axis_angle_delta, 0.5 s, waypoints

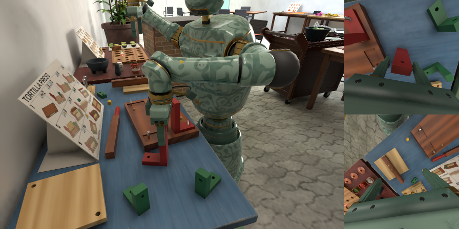R 373 -243 333, 0 0 -100, 57 82 0, 110. L 526 333 114, 0 0 -100, 57 82 0, 60. Base. Camera 731 789 483, -40 -76 -51, -88 48 -3

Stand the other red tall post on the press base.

right position: 0.0 0.0 0.0
left position: 0.0 0.0 0.0; gripper: 3.3
base: 0.0 0.0 0.0
